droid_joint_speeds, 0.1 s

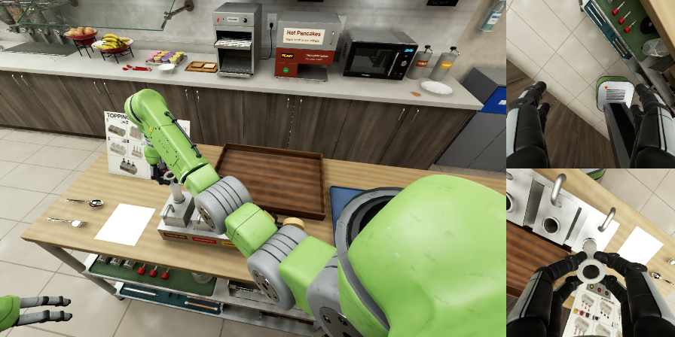R joints -9 42 37 38 115 154 47, 656 -109 273, 3 1 -100, 24 97 2, 9, tips 18 -12 146, 18 12 145, -18 13 146, -18 -12 146. L joints 17 -19 85 49 64 -153 137, 470 318 189, 0 0 -100, 0 -100 0, 126, tips 18 74 147, 18 -74 147, -18 -74 147, -18 74 147. Torso joints 835. Base. Head -35 45. Camera 102 -46 805, 58 -41 -71, -57 -82 0

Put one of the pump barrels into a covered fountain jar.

[0.00, -0.16, -0.09, 0.00, 0.51, -0.62, 0.51, 1.00, 0.000, 0.000, 0.000, 0.000, 0.010, 0.002, 0.000, 0.000, 0.000, 0.000, -0.009, 0.002, 0.00, 0.00, 0.02, -0.02, 0.01, -0.01, 0.01, 0.00, 0.000, 0.000, 0.000, 0.000, 0.000, 0.000, 0.000, 0.000, 0.000, 0.000, 0.000, 0.000, -0.006, 0.000, 0.000, 0.00, 0.00, 0.00]
